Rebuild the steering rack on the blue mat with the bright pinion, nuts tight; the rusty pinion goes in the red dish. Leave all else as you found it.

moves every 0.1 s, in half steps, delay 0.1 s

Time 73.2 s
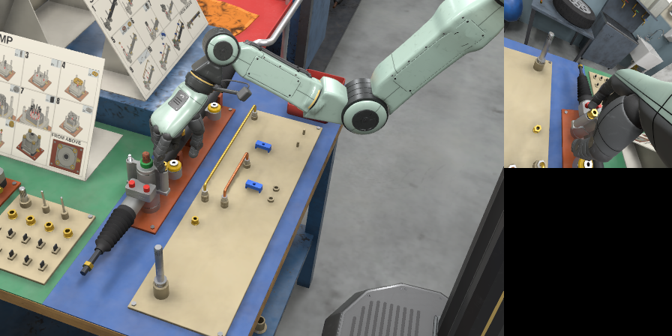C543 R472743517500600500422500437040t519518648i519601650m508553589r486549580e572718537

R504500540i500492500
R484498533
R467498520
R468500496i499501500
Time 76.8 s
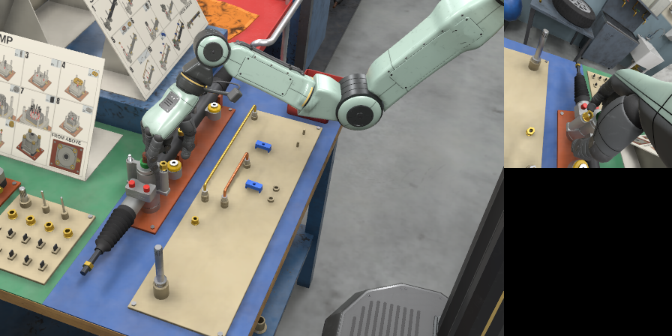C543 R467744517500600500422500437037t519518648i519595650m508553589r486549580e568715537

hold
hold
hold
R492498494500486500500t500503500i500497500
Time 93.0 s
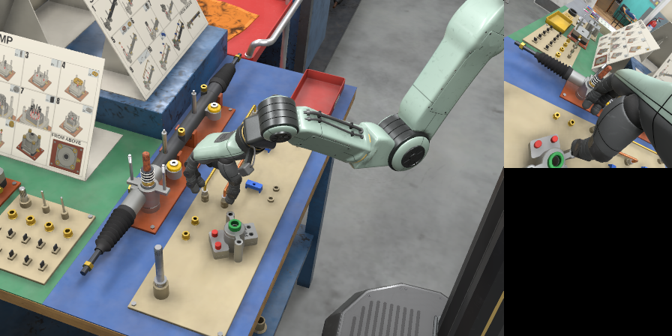C543 R490745497500600500414500551058t520518648i531595650m508595650r487548580e589726517

R451472527500528500500
R451472527502528500500
R451472527502528502500
R451472527500528502500
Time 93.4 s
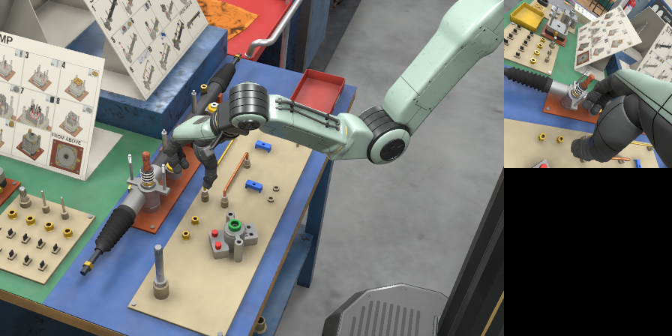C543 R479739503501600500427501568058t520518648i531595650m508595650r487548580e576718514

R451474527500528500500
R451476529500528500500
R449478529500528500500
R449480529502528500500
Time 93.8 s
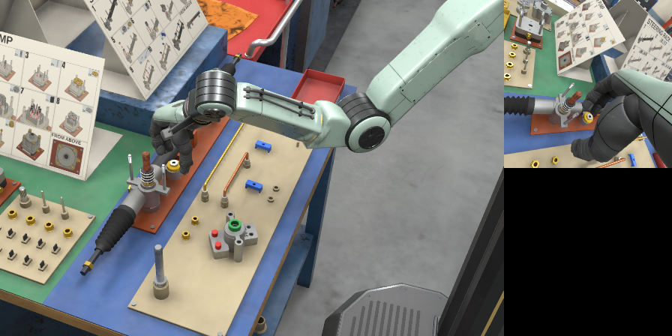C543 R468733509500600499444501583058t520518648i531595650m508595650r487548580e564709513

R451482527502528502500
R453488524500528502500
R457496524500524500500
R471522518500516500500
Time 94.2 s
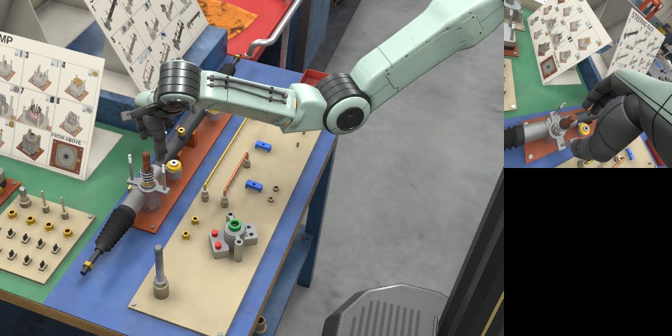C543 R458730515500600500463500593058t520518648i531595650m508595650r487548580e552696512

R486552509500508502500
R498580502
R502592498
R502578498
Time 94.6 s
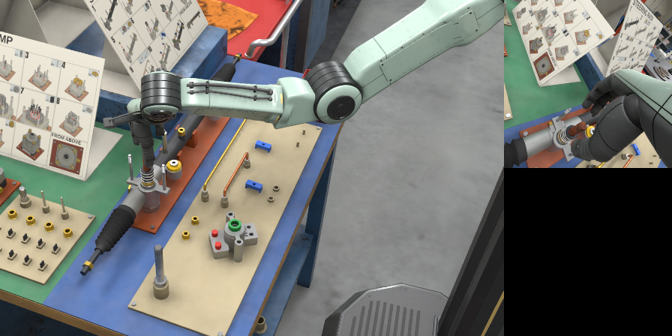C543 R453740518501600500471500596058t520518648i531595650m509595650r487548580e549692513

R500556500
R500528500
R500508500
hold
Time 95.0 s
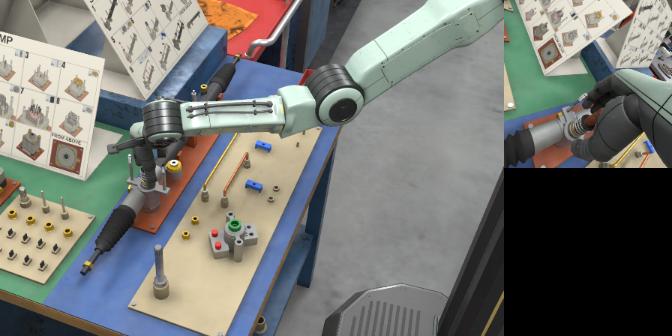C543 R454753518500600500470500596058t520518648i531595650m508595650r487548580e550694513

hold
Rt500504500i500496500m500496500
Rt500507500i500493500m500493500
Rt500510500i500490500m500490500
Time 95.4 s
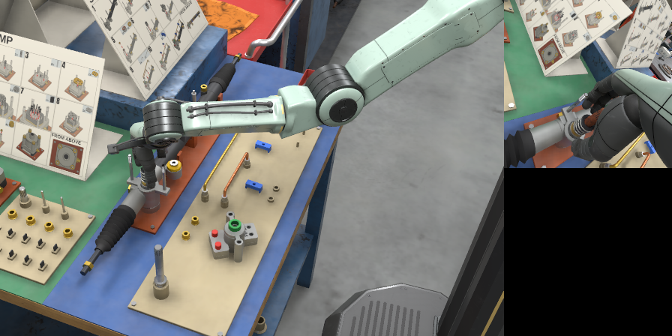C543 R453753518500600500470500596054t520519649i531593650m508593650r487548580e550694513

Rt500511500i500489500m500489500
Rt500510500i500489500m500489500
Rt500509500i500489500m500489500
Rt500510500i500494500m500495500
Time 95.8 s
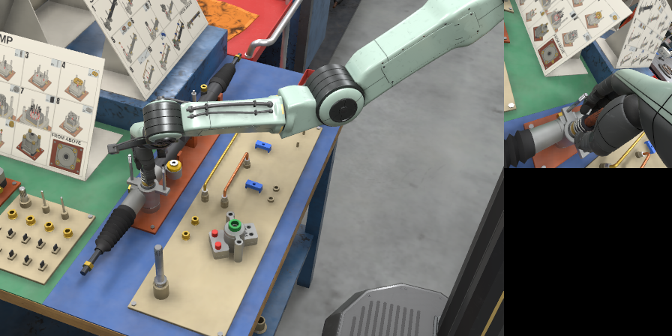C543 R453753518500600500470500596029t520531649i531580650m508579650r487548580e550694513

Rt500505500i500494500m500494500
Rt500503499i499498499m499497499
Rt501508497i499495498m499494497r500500497
Rt501514495i499494497m499493496r500500496
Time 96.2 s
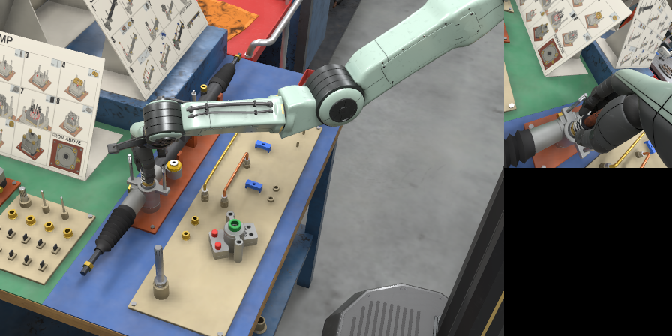C543 R453753518500600500470500596023t519533649i531575650m508576651r487548579e550694513

hold
R502488502t501515496i499492498m500492497r500500496
R502466502
R500442500r500500497
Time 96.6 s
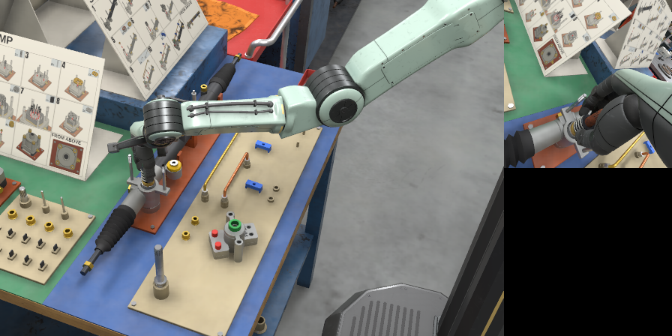C543 R454751518500600500470500596021t520535648i531574650m508575650r487548574e550694513

R500422500r500501497
R500420500
R500430500r500501497
R500454500
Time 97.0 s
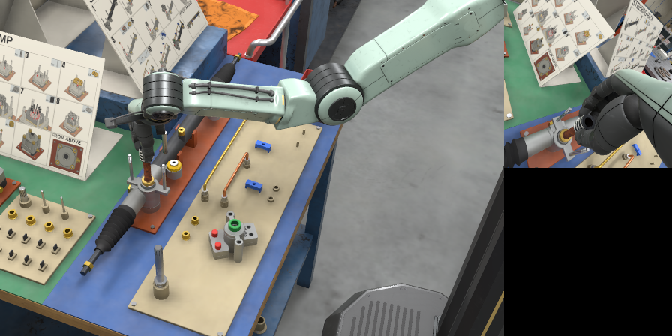C543 R454736518500600500470500596021t520534648i531574650m508575650r487549571e549693513

R500480500r500501497
R500496502
hold
Rr500502499
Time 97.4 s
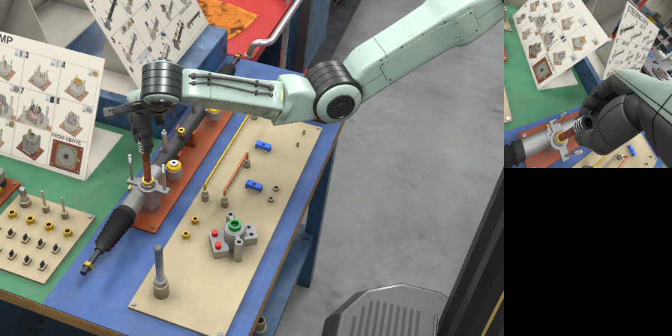C543 R454731518500600500470500596021t520534648i531574650m508575650r486550568e548691512

R506496492500498500500
R517490479500494500500
R532496462500488500500
R543514446500484500500
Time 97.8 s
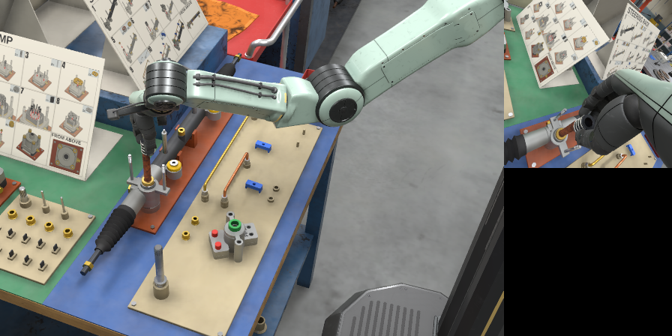C543 R456730515500600500467500595021t520534648i531574650m508575650r486552567e549693512

R551534437500480500500
R551542437500480498500
R549546439500480498500
R549548441500480500500
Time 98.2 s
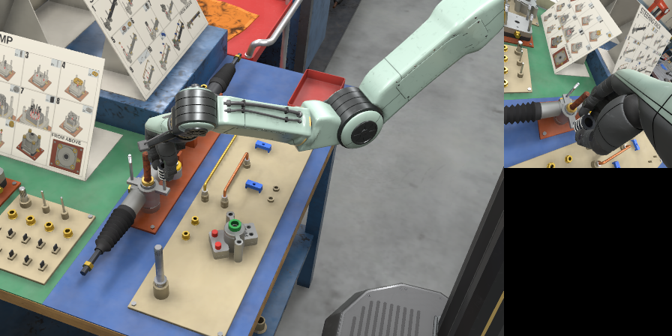C543 R466738501500600500454500589021t520534648i531574650m508575650r486552567e560703508

R551548441500480500500
R551546439498480500500
R549546437498482500500
R549546439500482500500
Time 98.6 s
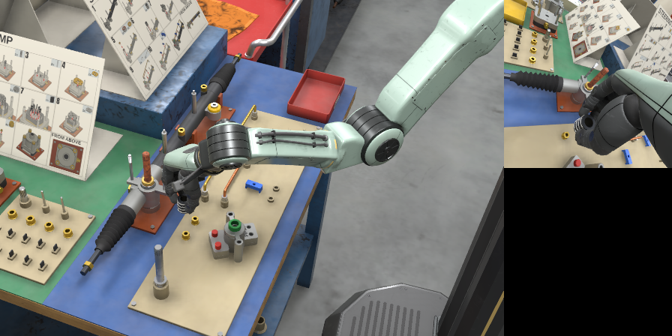C543 R477748488500600500441500581021t520534648i531574650m508575650r486552567e571712505

R549546439500480500500
R551548439498480500500
R551546439498480500500
R549546439500480500500
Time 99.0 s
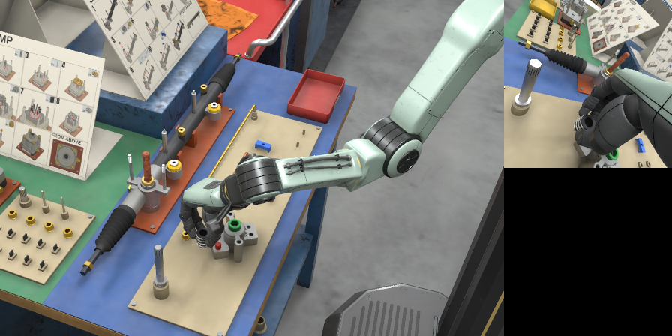C543 R488759474500600500429500571021t520534648i531574650m508575650r486552567e581718503

R547546441500482500500
R547546445500482498500
R536542458498486500500
R519542479498492500500
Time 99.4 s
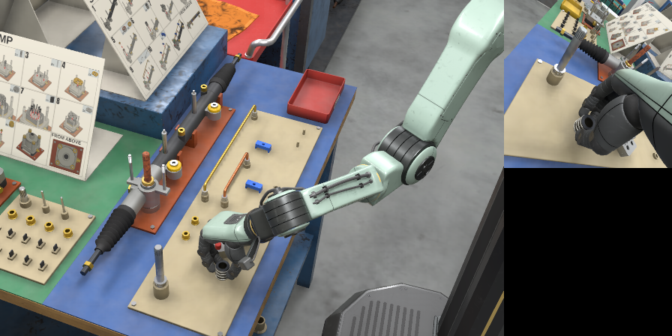C543 R498769462500600500420500560021t520534648i531574650m508575650r486552567e589722502

R506532494
R500514498
R500502500
Rt500515496
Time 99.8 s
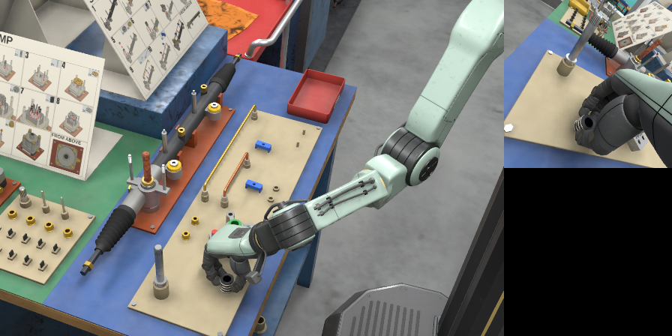C543 R499775460500600500419500559021t520534648i531574650m508575650r486552567e592723502

hold
hold
R500500500t500511497i499495498m500494498
R500502500t500504499i500498499m500498499
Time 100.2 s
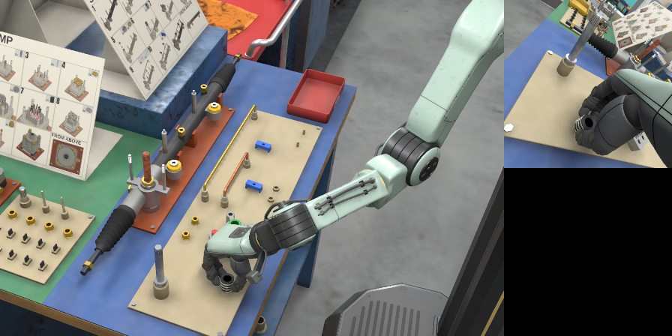C543 R500775460500600500419500559021t519534648i531574650m508575650r486552567e592723502

Rt500499500i500501500m500501500
hold
Ri500501500m500501500
Rt500499500i500501500m500501500
Rt500497500i500503500m500503500
Rt500493500i500509500m500508500r500498504
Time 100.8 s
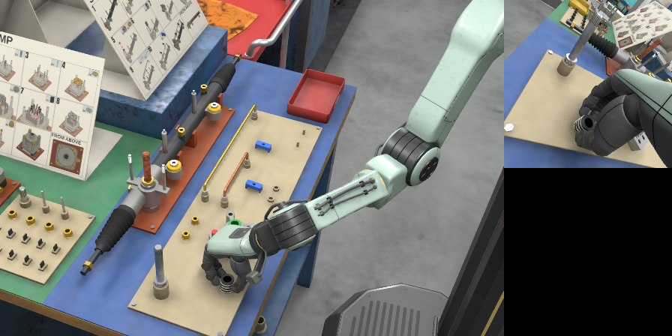C543 R500775460500600500419500559025t519532648i531576650m508577650r486552567e592723502

Rr500497507
R500496500t500497500r500497508
R500480500r500499507
R500464500r500499506
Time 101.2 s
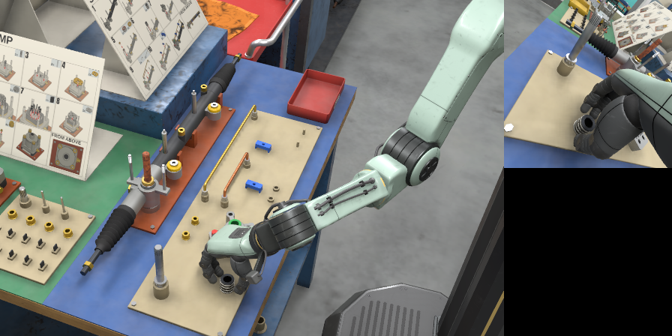C543 R500775460500600500419500559039t519526648i531584650m508585650r487549573e592723502

R500460500r500500504
R500466500
R500480502
hold
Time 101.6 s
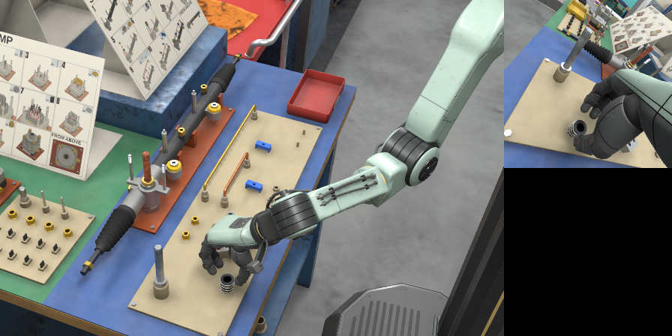C543 R500767460500600499419500559039t519526648i531585650m508585650r487548579e591722502

hold
R500500500
Ri499501500
Rt500496501i498506501m500496497
Rt500484503i496519503m499480484
Rt500471501i495531501m499468462
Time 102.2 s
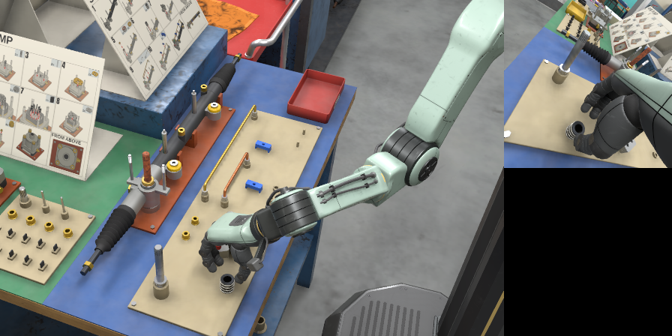C543 R500766460500600500419500559041t519526649i530586650m508584649r487549579e591722501

Rt501467498i494531498m500473451
Rt501476497i493521496m501487462
Ri494510497m501499479
Rt500495499m500500491
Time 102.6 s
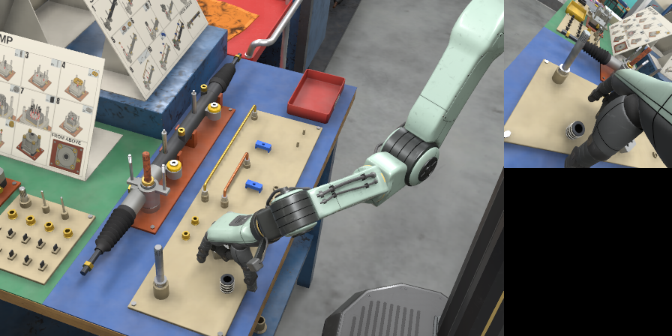C543 R500766460500600500419500559076t519492649i523622650m508552600r487549579e591722501

Rm500501495
R498498502t500501500i500498500m500500497
R487484517498506502500t500505501i500495501
R472470534498512502500t500508501i500492501
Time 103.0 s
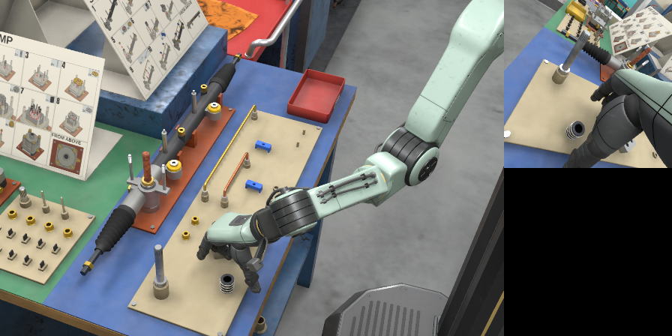C543 R499766460500600500419500559082t520487647i520623649m508553590r487549579e591722502

R461458550498516504500t500511501i500493500
R455450556496516504500t500510501i500495499
R453448561496518504500t500507500
R453448561496520504500t500504499i500496499
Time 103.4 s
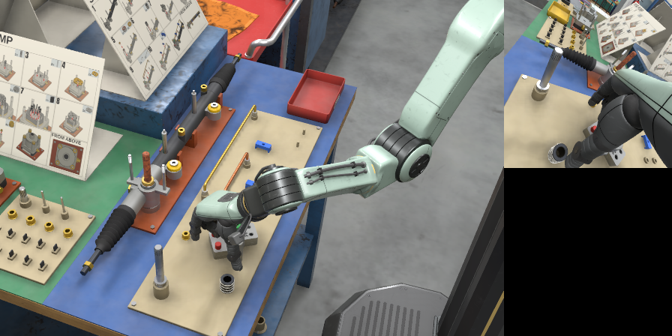C543 R492757470497600497426500567064t520498650i520610651m508552590r487549579e586721503

R453446561498520506500t500503498i500494499
R453446559498518506500t500506500i499491496
R453448559498518504500t500508499i500490490
R453448561496520504500t500510494i501490485
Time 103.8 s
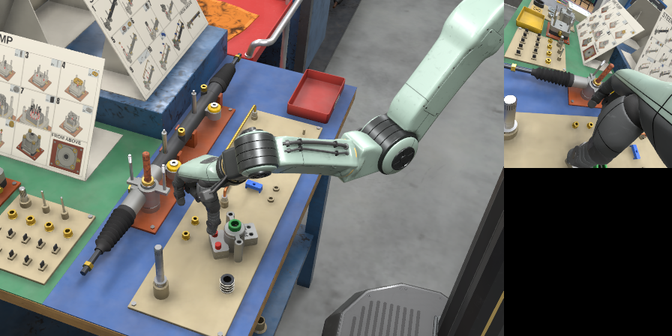C543 R481746483493600495436499577054t520505649i520603649m508552590r487549579e579717505

R453450561496520506500t500511487i502491484
R453454561498520506500t502511483i502491490
R451464563498520506500t502509485i501496495
R449472565496520506500t501505492i500497499
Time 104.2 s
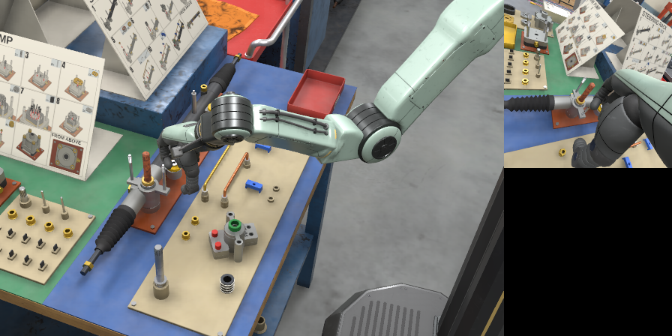C543 R471735496488599494449499586033t521519637i522589631m508552590r487549579e569712508

R447486567496520506500t500504497i500498500
R447498565496522506500
R453518559496520504500i500499500
R461536550498516504500t501502500
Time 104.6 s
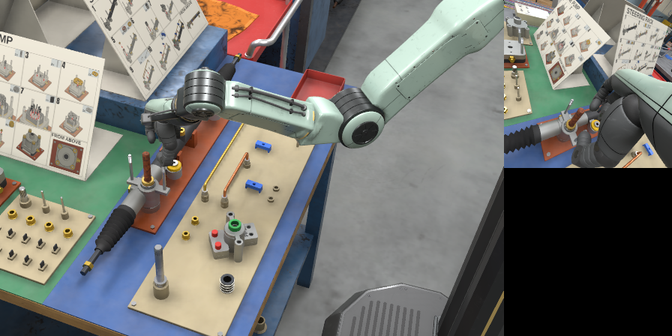C543 R459731511483598494463500593025t522525629i522586631m508552590r487549579e561706513

R478566531498510504500
R493590510
R500604502
R502604498
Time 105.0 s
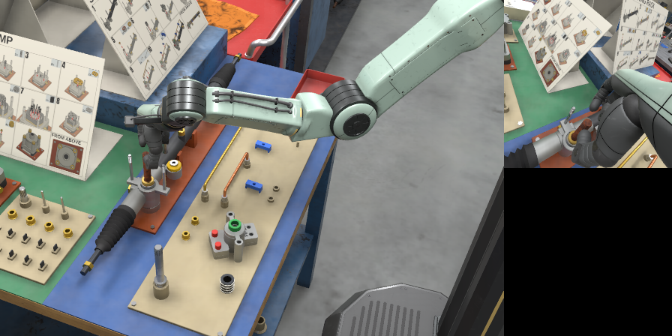C543 R453745518481598493471501596023t522527629i522585630m508552590r487549579e559705516

R504588498
R502562498
R502532498
hold
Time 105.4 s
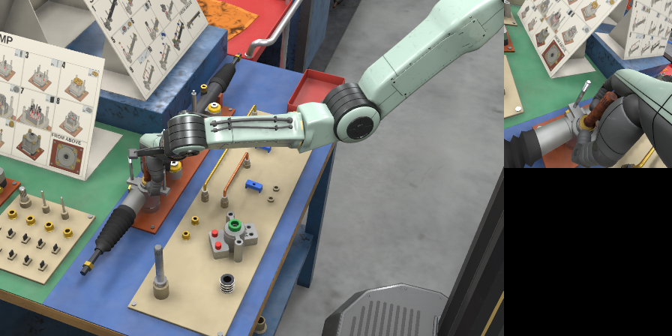C543 R453763518481598493471501596023t523527629i522585630m508552590r487549579e561707516

hold
R500500500
Rt500501500i500498500
Rt500505500i501495500
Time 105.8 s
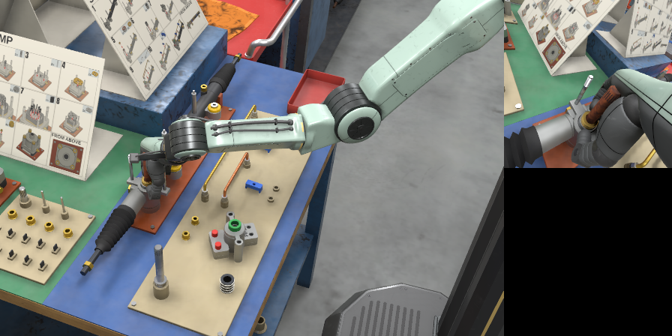C543 R454765518480598493470501596023t523527629i522585630m508552590r487549579e561707516

Rt500508500i501492500
Rt499511500i501490500
Rt500509500i501495500
Rt500497499i500499499
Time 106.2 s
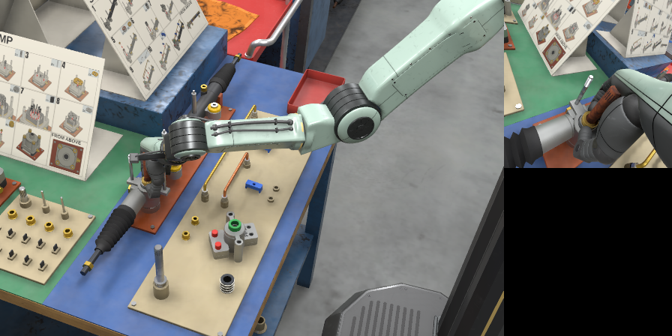C543 R453764518480598493470501596013t522533630i523578631m508552589r487549579e561707516

Rt501498498i501497498m500500498r500500499
Rt501500497i501495497m500500496r500500496
Rt501504498
Rt500506498i500495498m500500496r500500496
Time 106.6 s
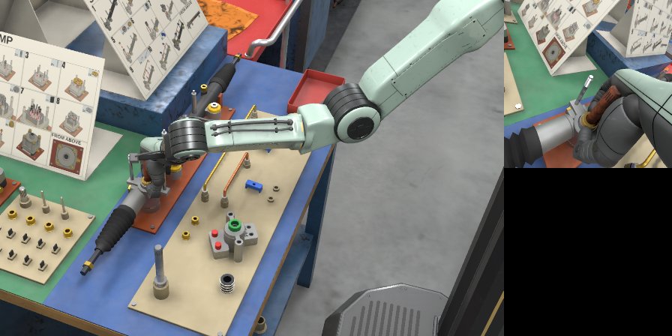C543 R453765518481598493471501596014t523531628i524577630m508552587r487549577e561707516

R500496500i501494499m500500496r500500497
R500486500r500500497
R500472500i501493498m500500496r500501497
R500450500m500500496r500501497
